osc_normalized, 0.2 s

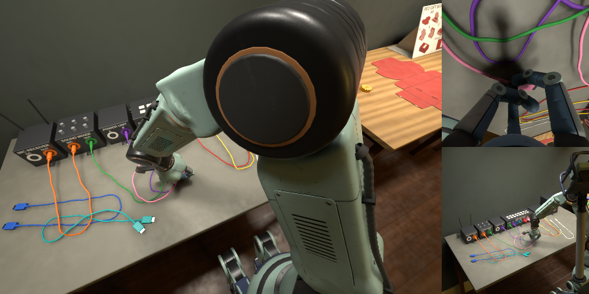R 385 187 22, 16 -18 -97, 64 -73 24, 14, tips 0 28 102, 8 -3 130, -8 -1 131. Base. Camera 49 180 589, 56 -25 -79, -41 -91 0

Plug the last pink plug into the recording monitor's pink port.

[0.013, -0.032, 0.231, 0.001, -0.001, 0.015, 0.85, 0.000, 0.000, 0.000, 0.000, 0.000, 0.000, 0.000, 0.000, 0.000, 0.000, 0.000, 0.000]
